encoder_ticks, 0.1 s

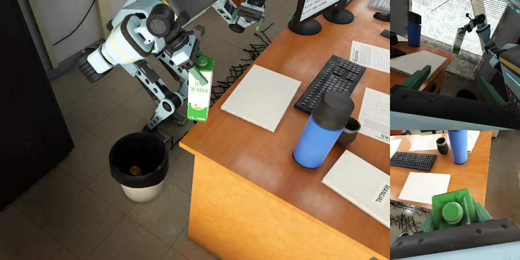R joints -33 98 114 105 -78 88 4, 520 -437 987, 60 27 -75, 40 -92 -1, 67. L joints 60 37 -5 143 -84 58 -13, 407 93 884, 21 -98 -7, -98 -21 7, 110. Torso joints 179. Camera 883 -1100 1573, -33 57 -75, 83 55 5
1674,3161,3351,3238,1163,3044,2093,67,2726,2465,1986,3680,1087,2706,1901,110,179

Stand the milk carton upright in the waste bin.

1693,3052,3340,3336,1187,3039,2115,59,2725,2465,1987,3680,1087,2706,1901,110,179
